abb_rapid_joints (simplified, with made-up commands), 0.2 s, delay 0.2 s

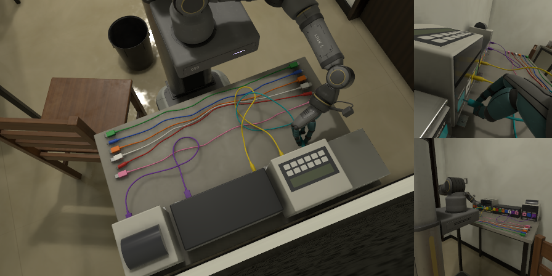R joints -82 95 -79 79 44 65 130, 523 173 54, 54 -10 -83, -18 -98 0, 0, tips 10 30 104, 15 49 106, 6 38 53. Torso joints 575. Base. Camera 732 -175 974, -34 9 -94, 37 93 -5
MoveAbsJ [-82.2,95.1,-79.2,79.4,44.4,64.7,130.3], v10, fine, tool0;
g_MoveTo 0.5;
Set_thumb [10.3,30.0,104.4];
Set_index [14.6,48.5,105.8];
Set_middle [5.5,37.6,52.6];
Set_torso [575.1];
Set_base [0.0,0.0,0.0];

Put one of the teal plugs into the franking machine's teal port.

MoveAbsJ [-81.8,94.8,-79.2,79.3,44.6,64.3,130.0], v10, fine, tool0;
g_MoveTo 0.0;
Set_thumb [17.3,54.9,94.1];
Set_index [18.3,22.3,92.9];
Set_middle [5.5,37.7,53.2];
Set_base [0.2,0.1,0.0];
